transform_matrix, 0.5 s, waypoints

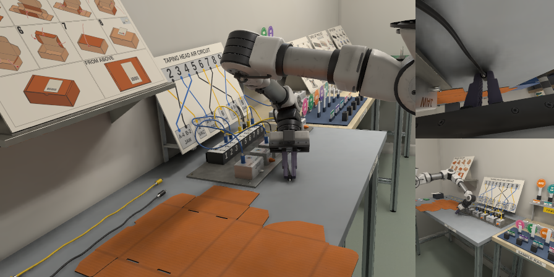R 557 -164 17, -23 67 -71, -95 -32 0, 10. Base. Camera 219 797 458, 50 -81 -30, -86 -50 -9
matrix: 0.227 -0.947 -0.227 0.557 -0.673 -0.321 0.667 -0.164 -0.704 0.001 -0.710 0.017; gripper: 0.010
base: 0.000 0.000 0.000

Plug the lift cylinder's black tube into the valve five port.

matrix: 0.558 -0.801 -0.218 0.605 -0.739 -0.599 0.308 -0.201 -0.377 -0.010 -0.926 0.119; gripper: 0.000
